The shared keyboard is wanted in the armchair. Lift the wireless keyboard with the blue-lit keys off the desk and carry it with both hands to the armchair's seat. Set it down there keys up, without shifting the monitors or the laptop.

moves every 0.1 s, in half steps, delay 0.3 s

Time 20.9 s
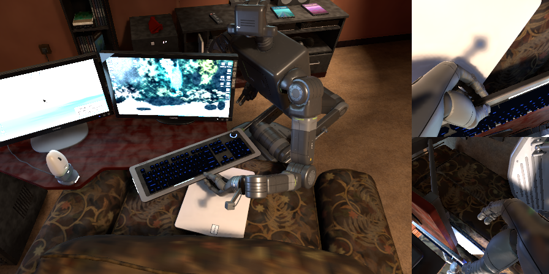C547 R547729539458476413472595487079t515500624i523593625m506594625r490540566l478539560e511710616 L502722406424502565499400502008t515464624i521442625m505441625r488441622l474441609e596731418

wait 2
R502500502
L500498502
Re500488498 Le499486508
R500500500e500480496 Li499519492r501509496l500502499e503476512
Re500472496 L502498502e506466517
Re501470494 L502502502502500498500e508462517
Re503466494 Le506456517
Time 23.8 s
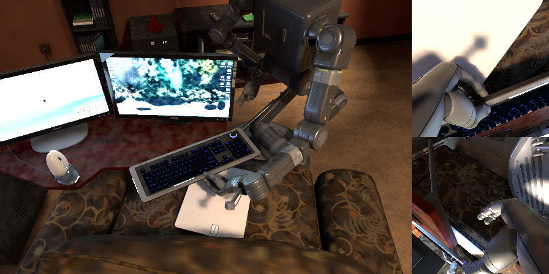C547 R548729539458476413472595487079t515500624i523593625m506594625r490540566l478539560e518679609 L502722407424502565499400501008t516465624i523442625m505442625r488442622l475441609e596687430

hold
R500498498t500501500i500498500 Lt503469486m500510495r501508497
R496502481496502500500t500505500i500494500m500495500 Lt501484495i498509497m500505498r501504498l500501500
R490510459494502501500i500493500 Lt500501500i500499500m500500501r501500500l501500500
R483516432490504503500t500505500i500494500m500495500 Lm500499500r500499500l500499500
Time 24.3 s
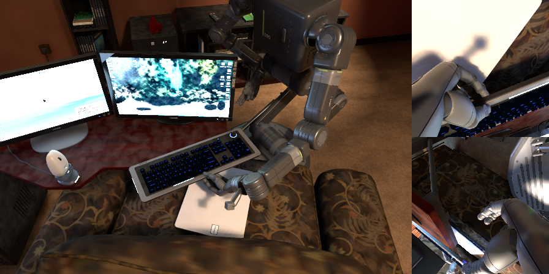C547 R548729539458476413472595487078t515500624i523593625m506594625r490540566l478539560e518679609 L502721407424502564499400501008t516465624i523442625m505442625r487442621l474441608e596687430

R481520413486504502500t500505500i500494500m500495500 L500496502500502500500t500501500i501499500m500499500r500499500l500498500
R481518399484504502500t500505500i500494500m500495500 Lt500502500i500499500m500498499r500498500l500498500
R483516398486502500500t500505500i500495500m500495500 Lt500503499i500498499m500498499r500498499l500497500
R487512396486500498500t500504500i500495500m500495500e506530430 Lt500505500i499496499m500495499r500495499l499495500
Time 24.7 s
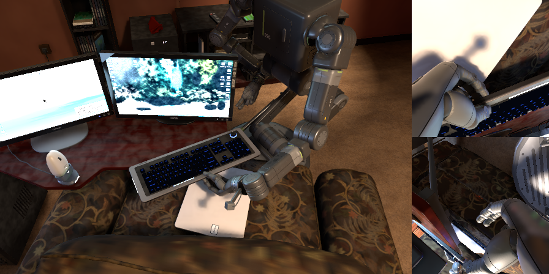C547 R545731531456471415471594483067t515505624i523586625m506588625r490540566l478539560e519682606 L502721407424502565499400501012t516466624i523440626m505439626r488439622l474440609e596687430

R489508398486500497500t500504500i500495500m500495500e504528428 L498498498t499504500i499496499m499496499r500495499l498495500
R495504397488500495500t500504500i500495500m500495500 L483500488502498500500i498497500m499497500r500497500
R499500397492500495500t500504500i500495500m500495500 L464502476502494500500i498499500m499500500
R503490396497502494500t500504500i500496500m500495500 L436500461502490502500t500500501i499501501r500501500
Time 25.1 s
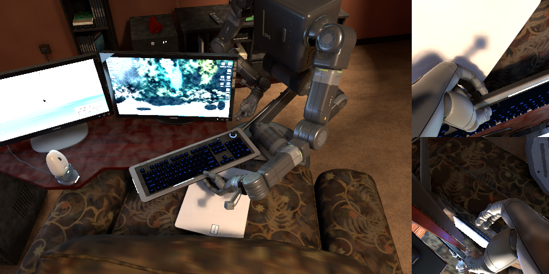C547 R542734509455461419470591473053t515512624i523578625m506581625r490540566l478539560e521690590 L502721407424502565499400501021t516471624i523435625m505434625r488434621l474434609e596687430

R507482398499508494500t500504500i500496500m500495500 L419500453502488504500r500501500
R513472401503514490500t500504500i500496500m500495500 L408498454504486504500i500501500
R516464403509518491500t500504500i500496500m500495500e542518430 L410498458504486504500
R516454405513520489500t500505500i500496500m500495500 L427498468502488502500
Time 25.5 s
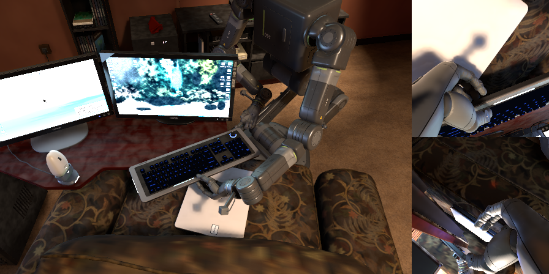C547 R541734492453460421473591470044t515516624i523573625m506575625r490540566l478539560e523693581 L494721401421500562500400500023t515472624i521434626m504434625r488434621l473433609e590684428

R512450411513520491500t500505500i500496500m500495500 L448500480
R498456423509514493500t500505500i500496500m500495500 L473500491
R482466442t500505500i500496500m500495500 L490498499500498500500
R474478461502502500500t500505500i500496500m500495500
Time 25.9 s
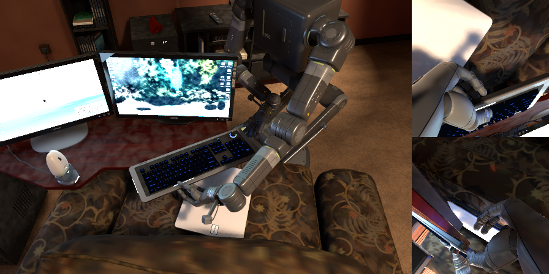C547 R543726471440468426475595479031t515522624i523567625m506568625r490540566l478539560e533697565 L477721393417496556503400498022t515471625i521435625m504434625r488434621l473433609e569670421

R477486475t500505500i500496500m500495500
R487492487t500505500i500496500m500495500
Rt500505500i500501500m500495500
Rt500505500m501500500
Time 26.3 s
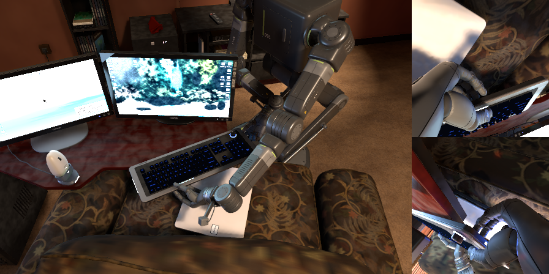C547 R540722463437471428476595482021t515527624i523563625m506563626r490540566l478539560e534697559 L476722393416496555503400498022t515471625i521435625m504434625r488434621l473433609e567667421

R500496502t500503500
Rt501513496i499493498m500492496r500500499l501500499
Rt502525490i498485496m499484493r500500497l501500497
Rt504534483i497481493m498479489
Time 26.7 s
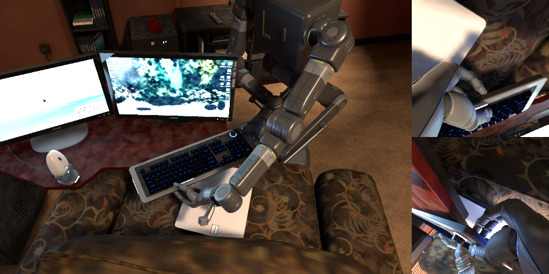C547 R539721461438471428476595482015t515532625i523563625m506560626r490540566l478539560e533697558 L476722393416496555503400498022t515471625i521435625m504434625r488434621l473433609e567668421

Rr500500497l501500497
Rt504534483m498479489r500500497l500500498
Rm497479489r500500497l500500498
Rr500500497l500500498
hold
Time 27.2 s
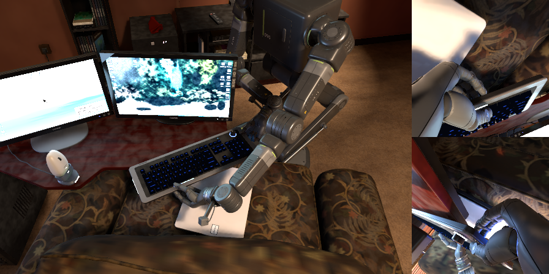C547 R539721461437471427476596483010t516535624i522559625m508559625r490540562l479539556e533697558 L476722393416496555503400498022t515471625i521435625m504434625r488434621l473433609e567668421

Ri499483493r500501497l500501498
hold
hold
Rt503534483r499501499l500501498
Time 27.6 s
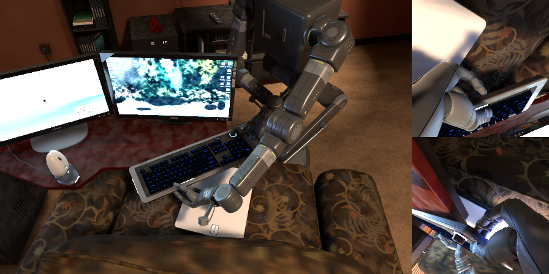C547 R539721461437472427476596483010t516535624i522559625m506559625r491540559l479539554e533697558 L476722393416496555503400498022t515471625i521435625m504434625r488434621l473433609e567668421

hold
R498496504
Rr500501499
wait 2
L502498502500498500500t500496499i500502500m500502500r500502500l500502500
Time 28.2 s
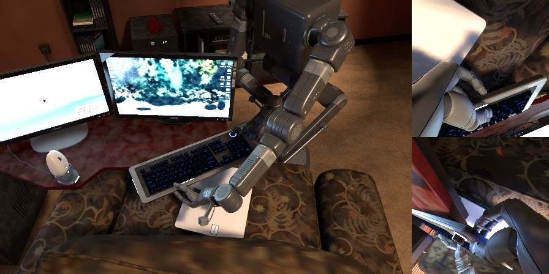C547 R539721461437472427477596483010t516534624i524559625m507559625r490541557l478541551e533697558 L476722393416496555503400498022t515471625i521435625m504434625r488434621l473433609e567668421

Lt500494499i500504500m500504500r500504500l500504500
L502498504t500495500i500505500m500504500r500504500l500504500
L502496504498498500500t500497500i500503500m500504500r500504500l500504500
Lt500497500i500499500m500499500r500504500l500504500
Lt500496500i500499500r500502500l500504500
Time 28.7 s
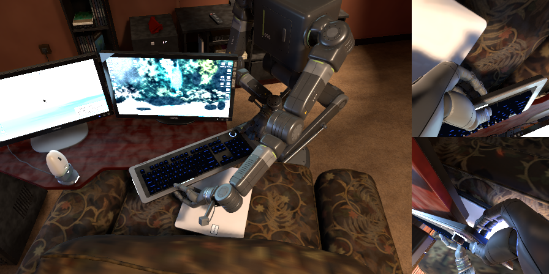C547 R539721462437472427477596483010t516535624i524559625m507559625r490542556l478541551e533697559 L476722393416496554503400498016t515467624i521437626m504437625r488437621l473435609e568669421

Lr500499500l500504500
R502494502 L500494502502500500500t499500500i500502500r500501500l500499500
R502486500502500504500 L502488500504500502500t501488496i499509498m500504499r500502499l500501500
R504476500505500509500 L502478498507500507500t503475488i499516494m500508497r500504499
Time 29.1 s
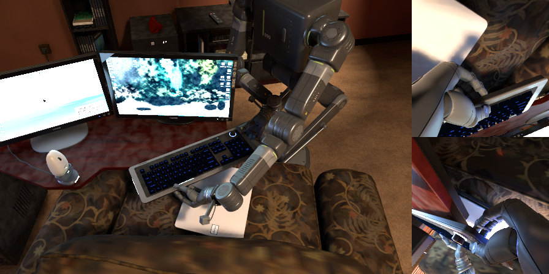C547 R539721462437472427477596483010t516535624i524559625m507559625r490542556l478541551e533697559 L476722393416497553503400499013t516464624i521436626m504436625r488439622l473439609e569671422

R507460495505500511500 L507460495507500509500t505466482i499521491m501510496r501506498
R509450491505500513500 L509450491507500509500l501503499
R511450487 L511448487505500507500t504468483m501510496
R509462489501500506500 L511458489i499520492l500502500
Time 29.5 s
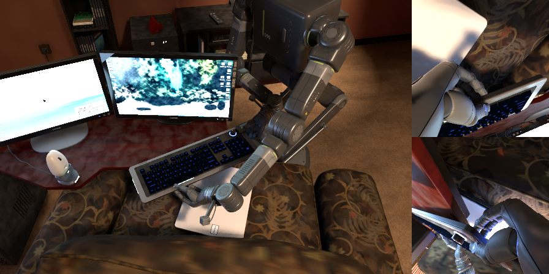C547 R539719461438472426474596486010t517534624i524559625m507559625r490542556l478541551e533697558 L477720393416493553505400496009t515461623i521438625m504437625r487438622l472439609e570671422

R507478495 L507474495l500501500
L502486500502500502500
hold
R500496502
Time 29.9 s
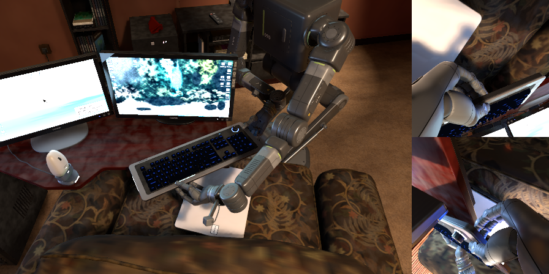C547 R541711459439472426471595488010t518534624i524560625m507558625r490542556l478541551e534697556 L478712390416489553509401493008t515462624i521438625m504438624r488438622l472440609e573672421

L500496502502500500500
R500496502498500504500
hold
L502494502
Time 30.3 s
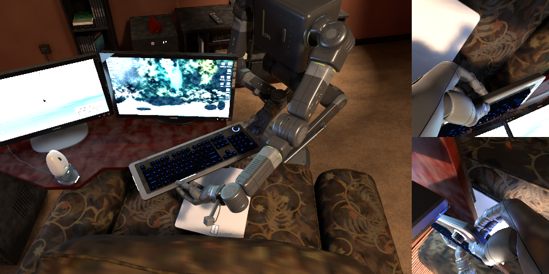C547 R541711459439472426471595488010t518534624i524560625m507558625r490542556l478541551e534697556 L478711390416488553509401493008t515462624i520438625m504438624r488438622l473440609e572672421

R502496502
Rt500534483r500501500l500501500
hold
hold
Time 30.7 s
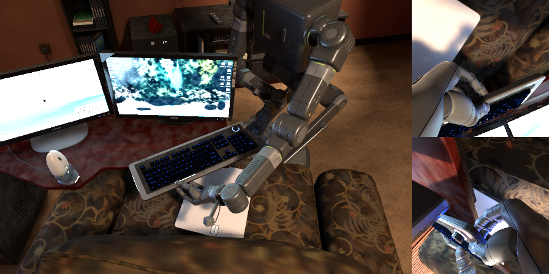C547 R541711459440471426470595488010t518534624i524560625m507558625r490542556l478541551e534697556 L478711390416488553509401493008t515462624i520438625m504438624r488438622l472440609e572672421

R503492506498496502500 L517494496502494500500
R507488513500490502500 L538492488504488498500
R512482521502480502500e463496524 L571492479504478498500
R515478526502472502500e452492531 L593490474506472499500
R517476526502468500500e446490534 L608494471506468499500
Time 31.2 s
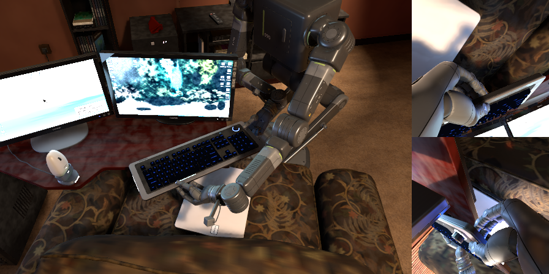C547 R541710459440471425470595487010t518534624i524560625m507558625r490543556l478542551e534697556 L479711390416488553509401492008t515462624i520438625m504438624r488438622l472440609e573673421

R518478522502468500500e450488531 L609494474506468499500
R516480520502470500500 L609496476506468499500
R516480516502470500500t499534483 L609496478506470499500
R517480512502470498500 L609498480506470499500
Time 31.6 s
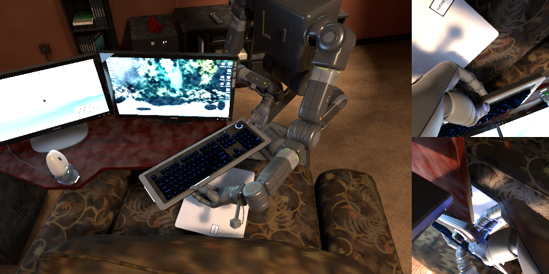C547 R545707463455474415474595485010t518534624i524560625m507558625r490543556l478542551e524695563 L497711384407488535509401491008t515462624i520438625m504438624r488438622l472440609e595686428

R519482508502470498500 L611498482504472496500
R521484506502472498500 L612500484504472496500
R524484503502474498500 L608500486506474497500
R526484499502476498500 L608506488508474497500i500519493m500509497l501503499
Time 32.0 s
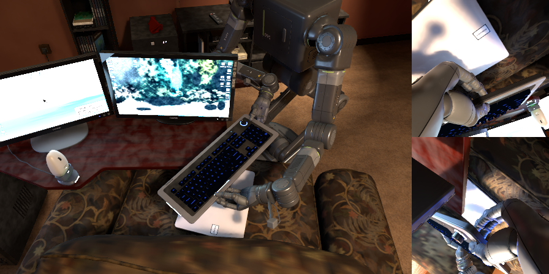C547 R548704465470477407479596483010t518534624i524560625m507558625r490543556l478542551e518693566 L515711379402489518509401490008t515462624i520438625m504438624r488438622l472440609e608690434

R528484497504476498500 L610508488508476497500
R533488495504478498500 L610512490508476499500
R535488494506478499500 L610514492508478499500
R537490492506478501500t498534483 L607518493508478499500
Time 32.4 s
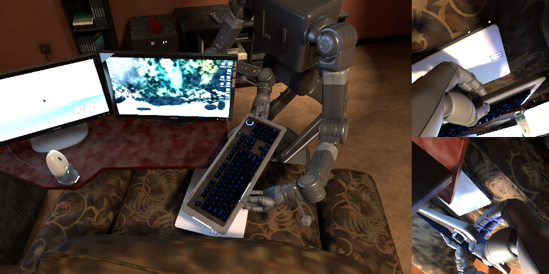C547 R553702465486481403484597483010t518534624i524560625m507558625r490543556l478542551e512691567 L536712374400492500508401488008t515462624i521439625m504438624r488438622l473440609e623692442

R538490488506478501500 L609522494510478499500
R538492486506480499500 L607524493510478499500
R538494484508480499500 L605526495512478499500
R538496484508480499500 L603532497512480497500
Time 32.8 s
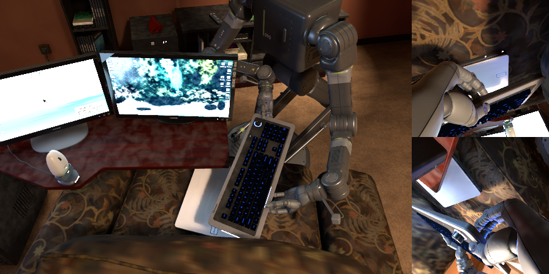C547 R561700463503487401488598487010t518534624i524560625m507558625r490543556l478542551e508689561 L560716372401495484508402484008t515462624i522439625m504438625r488438622l473440609e636691451

R536500482508480497500 L603538499512480497500
R534506482511482495500 L599544501515482492500
R530514481511484493500 L591548500518486484500
R520526486509490491500 L564552501518492478500
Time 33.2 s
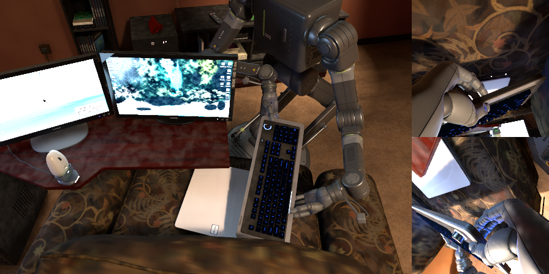C547 R569700459516494401491599492010t517534624i524560625m507558625r490543556l478542551e507687554 L580722370405498470509403478008t515462624i522439625m504438625r488438622l473440609e643689457

R507538491505496488500 L534552500515498475500
R498542498503500488500t497533483 L510550499513502477500
R498540502501502490500 L500542498508506481500
R498532504499504494500 L496530498505506487500
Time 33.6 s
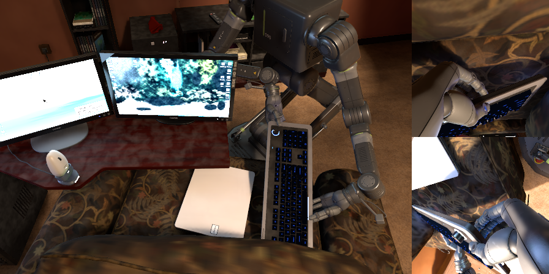C547 R575703456524500403496600499010t518534624i524560625m507558625r490543556l478542551e506686549 L595731370407509463502405470008t515462624i522439625m504438625r488438622l473440609e648687458

R498522504498504496500 L498520498505504488500
R498510504i497484493 L498512500
R498502502
hold
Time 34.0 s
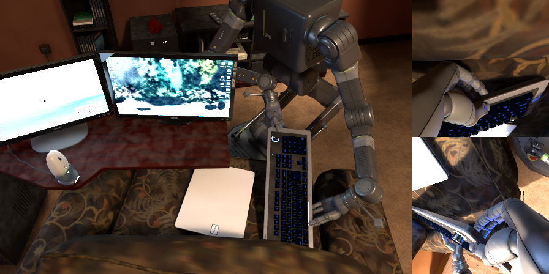C547 R575711455524501403503600502010t516534624i524559625m507558625r490543556l478542551e507687551 L596739370409522466490407466008t515461623i522438626m504438625r488438622l472438609e648686454

Lt506468483r500506498
hold
L498508500502502498500t503483493i499509497m500504498r500503499l501502499
Lt499500500i500499500m500500501r501500500l500499500
Lt500501500m500499500r501499500
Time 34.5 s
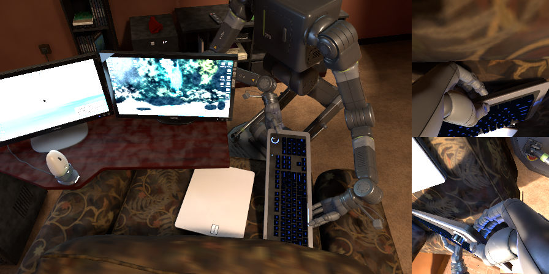C547 R575713456523501403504600502010t516534624i525559625m507559625r490543556l478542551e507687551 L596740370409525467488407465008t515462623i522439625m504439625r487438622l472438609e648686453

Lt500501500i500498500m500498500r500498500l500498500
Lt501500500i500498500m500497500r500497500l500497500
Lt501501500i500497500m500497500r500496500l500497500
Lt501506500i500497500m500497500l500496500
Lt501507500m500499500
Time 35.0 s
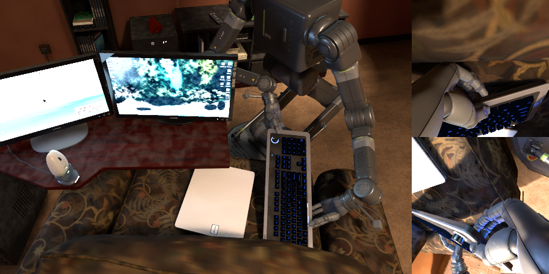C547 R575713456523501403504600502010t516534624i525559625m507559625r490543556l478542551e507687551 L596740369409525467487407465013t514466624i522438626m504437625r488437622l473436609e648686453

Lt501505500
Lt500501500i499500500
L503502508
L512498517500502496500r499501500
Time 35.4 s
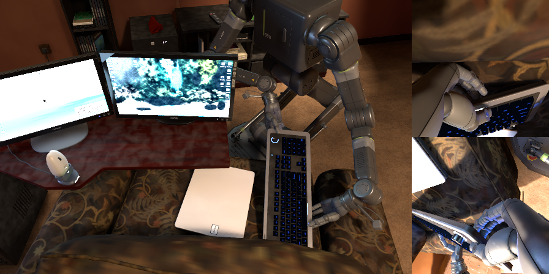C547 R575713456523501403504600502010t516534624i525559625m507558625r490543556l478542551e507687551 L596740369409526467487407465023t515472624i522434626m504434625r488434622l473432609e648685452

R498498500496500498500 L525492533505504490500
L539484548508506483500
L550478560513508475500
L552470562515510471500
L545452551515512471500
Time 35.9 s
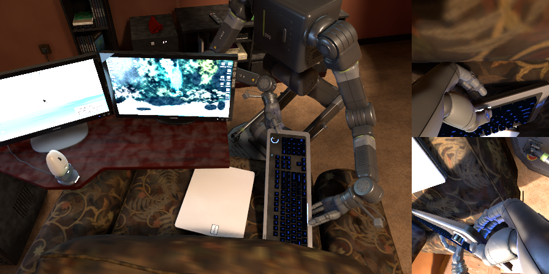C547 R575713456523501403504600502010t516534624i525559625m507558625r490543556l478542551e507687552 L598739371410528468484408464022t515472624i521435625m504434625r487434622l473432609e650685454

L534432536513510475500
L524418523508508481500
Rt500534484i496484494 L515414514505504488500
L509424509505504492500
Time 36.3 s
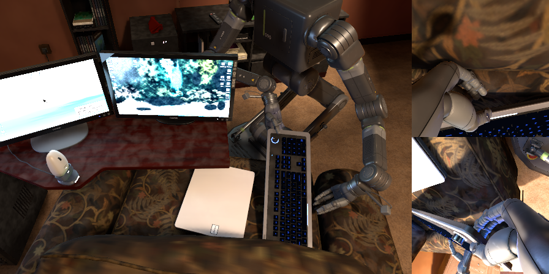C547 R575713456524500403505600501010t516534624i525559625m507559625r490543556l478542551e507687552 L608733383415548477465417458022t515472624i521435625m504434625r487434622l473432609e662676458

L504440504
L500464502
L498482500500500500500
hold
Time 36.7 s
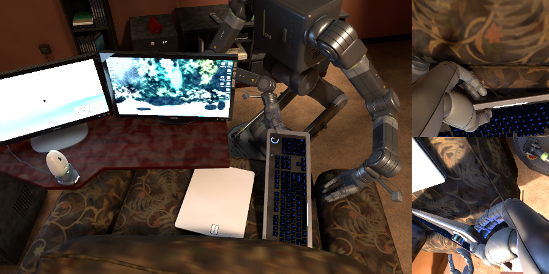C547 R575713456523500403505600501010t515534624i523559625m507559625r490543556l478542551e507687552 L612718386419556481457422456022t515472624i521435625m504434625r487434622l473432609e667671457

hold
hold
hold
hold
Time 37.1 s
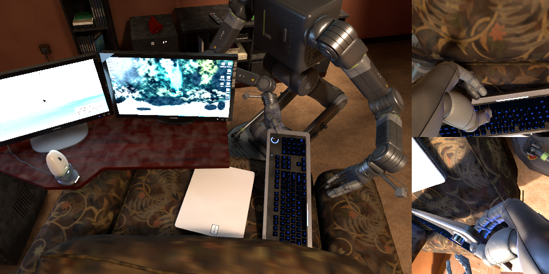C547 R575713456523500403505600501010t515534624i523559625m507559625r490543556l478542551e507687552 L612715386419556481456422456022t515472624i521435625m504434625r487434622l473432609e667670456

L496500500
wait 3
R502508504494502499500 Lt500503500i500497500m500497500r500497500l500497500
R507524509490502501500 Lt500509500i500491500m500492500r500491500l500491500
R512546515486504500500 Lt500514500i500487500m500487500r500486500l500488500
R516562518482504502500 Lt500516500i500485500m500485500r500485500l500485500
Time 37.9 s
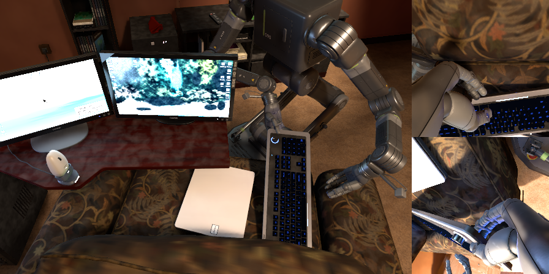C547 R575713456523500403505600501010t515534624i523559625m507559625r490543556l478542551e507687552 L612715385419556481457422455022t515472624i521435625m504434625r487434622l473432609e667671456

R520576520480506502500 Lr500489499
R522580518477506504500
R522582516477506504500
R521582514477504504500 Lm500499500
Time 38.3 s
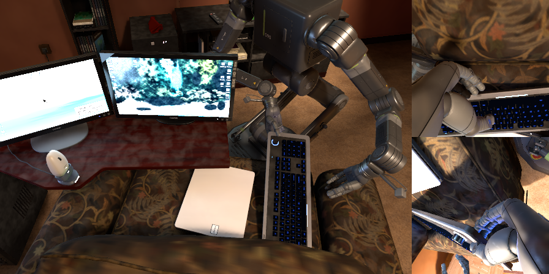C547 R578722458521492403503600493010t515534624i523559625m507559625r490543556l478542551e516692561 L612715385419556481457422456053t515487624i521419626m504419626r487419622l472416609e667671456

R513580511480502502500
R507574509482502502500
R501562506484500502500
R500548504486500502500
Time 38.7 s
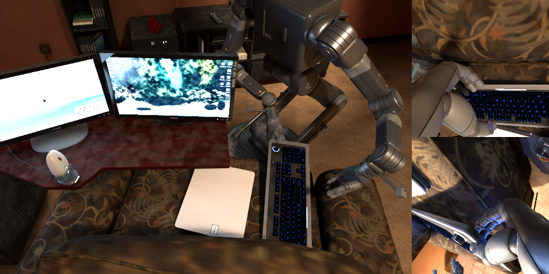C547 R581736461518481403501598481010t515534624i523559625m507559625r490543556l478542551e528696568 L612715385419556481457422456060t515491624i521416626m504416625r487415621l473413609e667671456

R498534502488500501500
R498522500492500501500
R498510500494500501500
hold
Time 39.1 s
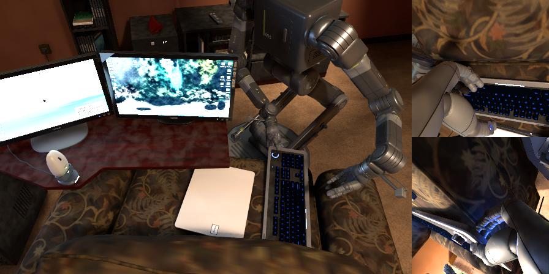C547 R583750462519472406499596471010t515534624i523559625m507559625r490543556l478542551e536698564 L612715385419556481457422455060t515491624i521416626m504416625r487415621l473413609e667671456

R498498500
hold
hold
R498498502500500500500t500518493i499492497m499490495 L496488496
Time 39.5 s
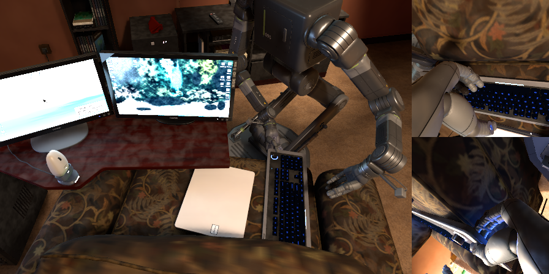C547 R583752462519470407498595469010t515534624i523559625m507558625r490543556l478542551e536698562 L612715385419556481457422456060t515491624i521416626m504416625r487415621l473413609e667671456

Rt500499500i500499500m500499500 L495478491
Ri500501500m500501500 L492464485
R500500502t500499500i500502500m500502500 L490458481
R500498502t500499500i500502500m500502500 L490454479
R499498506t500498500i500502500m500503500 L490456481
